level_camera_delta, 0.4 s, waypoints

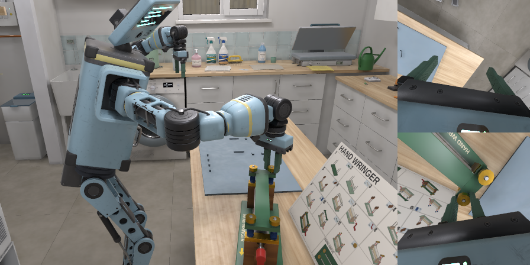R 235 510 924, 1 100 0, -69 1 72, 27. L -105 354 1698, 0 100 0, -32 0 95, 110. Base. Camera 689, -1 38 92, 100 1 0

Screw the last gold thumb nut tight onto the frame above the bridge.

R499501500500494500510 L500500500 B500500500
